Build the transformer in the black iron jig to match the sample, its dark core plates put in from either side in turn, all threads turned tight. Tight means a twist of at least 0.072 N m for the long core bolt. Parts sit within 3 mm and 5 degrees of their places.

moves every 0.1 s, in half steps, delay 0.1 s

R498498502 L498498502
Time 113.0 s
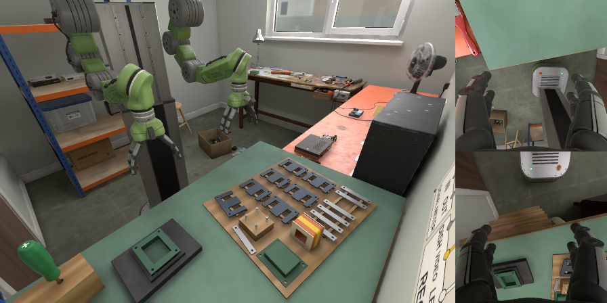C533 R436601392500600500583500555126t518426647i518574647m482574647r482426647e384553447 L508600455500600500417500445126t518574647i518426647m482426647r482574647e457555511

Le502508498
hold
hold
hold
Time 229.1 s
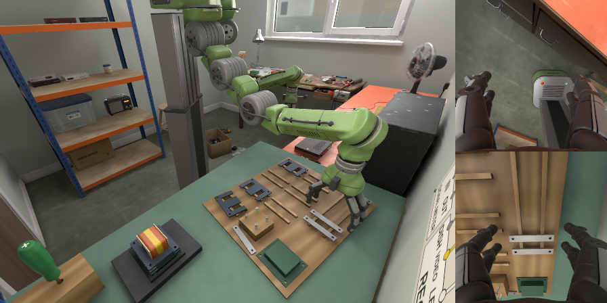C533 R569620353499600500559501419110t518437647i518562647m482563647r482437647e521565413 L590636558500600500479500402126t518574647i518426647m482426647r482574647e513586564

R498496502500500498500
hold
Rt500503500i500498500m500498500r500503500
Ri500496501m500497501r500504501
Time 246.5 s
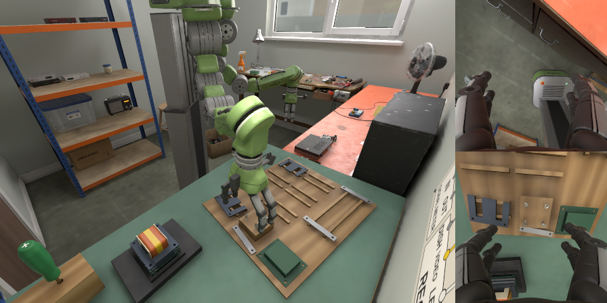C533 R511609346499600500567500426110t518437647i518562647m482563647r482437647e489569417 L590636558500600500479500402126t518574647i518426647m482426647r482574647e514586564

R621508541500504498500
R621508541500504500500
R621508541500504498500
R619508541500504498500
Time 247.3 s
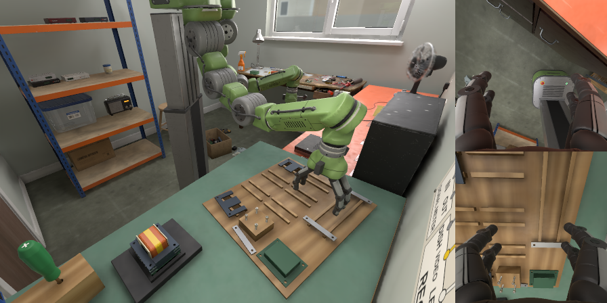C533 R564614363499600500562501422110t518437647i518562647m482563647r482437647e514569420 L590636558500600500479500402126t518574647i518426647m482426647r482574647e514587564

R617508539498504498500
R613508538498504496500
R591510532
R558518521
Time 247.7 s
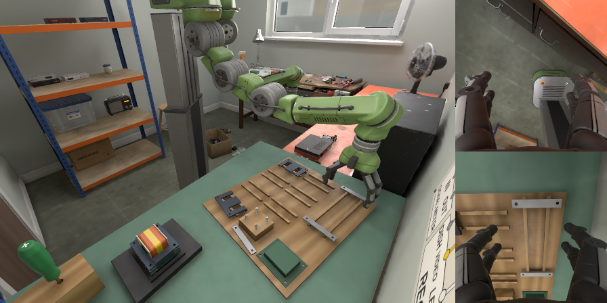C533 R589617371499600500560501420110t518437647i518562647m482563647r482437647e529561421 L590636558500600500479500402126t518574647i518426647m482426647r482574647e513587564

R529518511
hold
R498500500500502498500
hold
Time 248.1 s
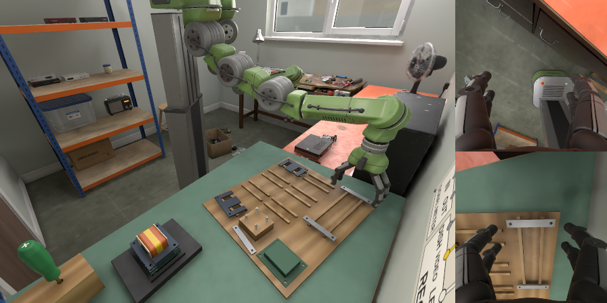C533 R595620373500600500560500420110t518437647i518562647m482563647r482437647e535557421 L590636559500600500479500402126t518574647i518426647m482426647r482574647e513587564

hold
hold
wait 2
R496498502
hold
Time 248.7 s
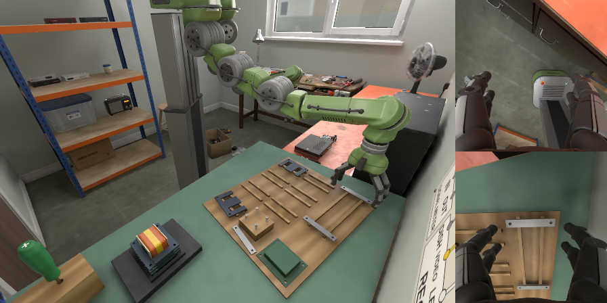C533 R595620373500600500559500419110t518437647i518562647m482563647r482437647e535557421 L590636559500600500479500402126t518574647i518426647m482426647r482574647e513587564

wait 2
Rt500502500r500501500
Rt500506501i500494501m500494501r500507501
Rt500503500i500499500m500499500r500502500
Ri500498500m500498500r500502500
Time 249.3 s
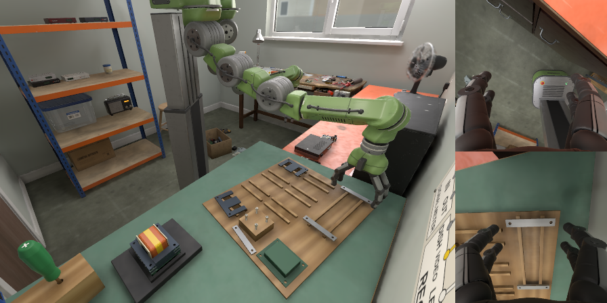C533 R595620373500600500559500419104t518440647i518560647m482560647r482441647e535557421 L590636559500600500479500402126t518574647i518426647m482426647r482574647e513587564

Rt500504501i500494501m500494501r500507501
Rt500499500i500501500m500501500r500501500
R498506502t500503500i500495500m500495500r500506500
R498524504t500498499i500503499m500503499r500496499
R497532506
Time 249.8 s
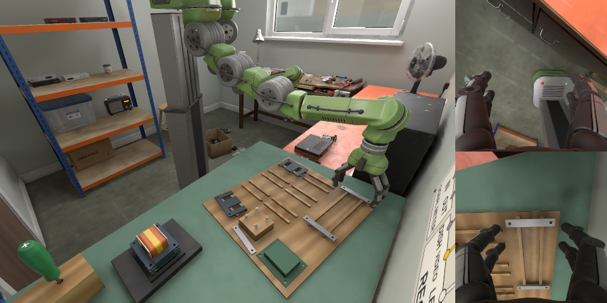C533 R595621373500600500559500419100t518442647i518558648m482558648r482444647e535556421 L590636559500600500479500402126t518574647i518426647m482426647r482574647e513587564

R498526504
R498514502t500499500
hold
R498500502
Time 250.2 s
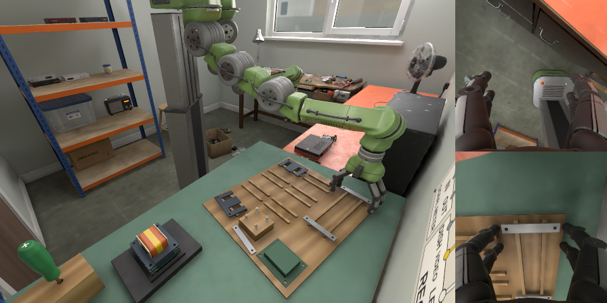C533 R595627373500600500559501419103t518440647i518560647m482560647r482441647e535557421 L590636558500600500479500402126t518574647i518426647m482426647r482574647e513587564

hold
hold
Rt500506500i500496500m500496500r500505500
hold
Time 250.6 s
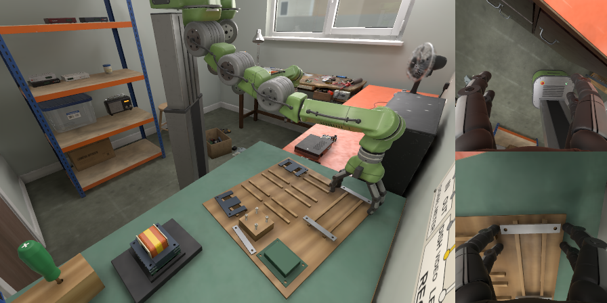C533 R595627373500600500559500419103t518440647i518560647m482560647r482441647e535557421 L590636559500600500479500402126t518574647i518426647m482426647r482574647e513587564

Ri500496500m500496500r500505500
Ri500496500m500496500r500505500
Rt500501500i500496500m500496500
Rt500497500i500501500m500496500
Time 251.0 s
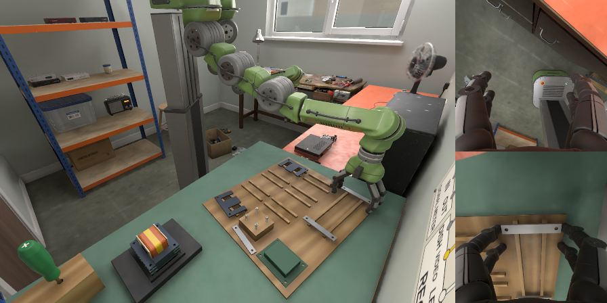C533 R595627373500600500559500419094t518445647i518555647m482553647r482448647e535557421 L590636559500600500479500402126t518574647i518426647m482426647r482574647e513587564

Rt500501500i500496500r500504500
Rt500505501i500491501m500492501r500509501
Rt500508500i500489500m500491500r500510500
Rt500508500i500489500m500492500r500508500
R492486501500498500500t500509500i500488500r500506500
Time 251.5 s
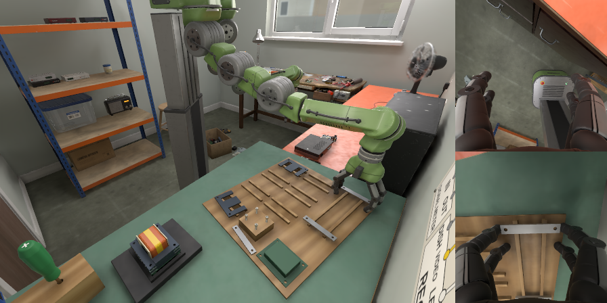C533 R595627373500600500559500419092t518445647i518553647m482547647r482456647e535557421 L590636559500600500479500402126t518574647i518426647m482426647r482574647e513587564

R484466499t500507500i500491500m500502500r500501500
R457460488t500505500i500493500m500502500r500498500
R420470475500498500500t500504500i500494500m500503500r500496500
R391480464500496500500i500495501m500503500r500496500
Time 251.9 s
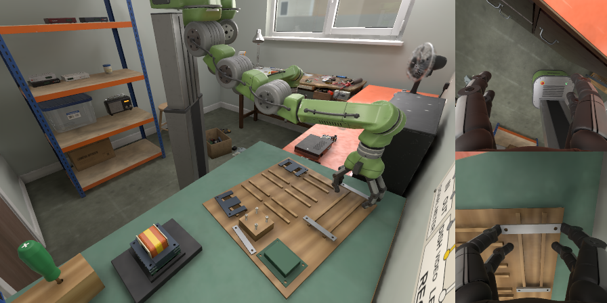C533 R592622371500600500560500420092t518446646i518554646m482545647r482459647e532561421 L590636559500600500479500402126t518574647i518426647m482426647r482574647e513587564

R379480459t500503501r500496500
R377480459502498502500i500496501m500503500
R377482459502496502500t500502500i500496500r500497500
R379482459500496502500
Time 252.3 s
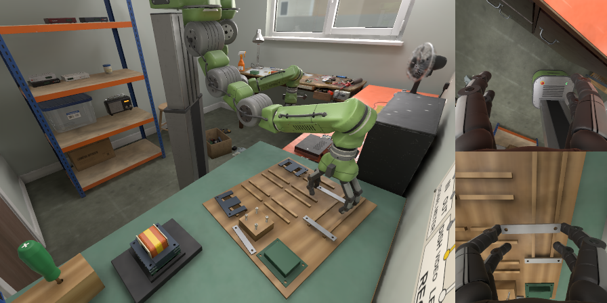C533 R567618363501600500562499421093t518445647i518554647m482548647r482455647e517571421 L589636558500600500479500402126t518574647i518426647m482426647r482574647e513587564

R377482457500496502500
R377480457m500501500
R377480457502496502500i500497500
R377482457
